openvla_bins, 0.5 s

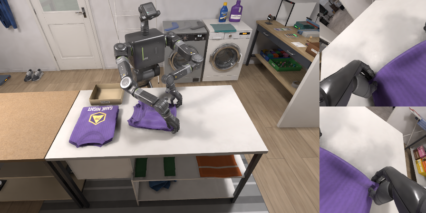R 74 144 1222, -20 67 72, 96 26 2, 8, tips 17 41 120, 20 63 124, 4 65 124, -13 64 122, -28 66 110. L 111 -5 1393, -22 76 61, -96 -26 -2, 8, tips 16 -40 121, 20 -62 124, 4 -64 124, -13 -63 122, -28 -65 109. Base. Camera 925, -3 -76 -65

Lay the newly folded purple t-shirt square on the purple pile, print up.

124 127 128 129 123 133 1 128 132 127 128 124 127 128 126 128 128 126 128 128 126 128 124 127 129 130 123 133 1 129 123 126 128 132 127 128 131 127 128 130 128 128 131 128 128 128 128
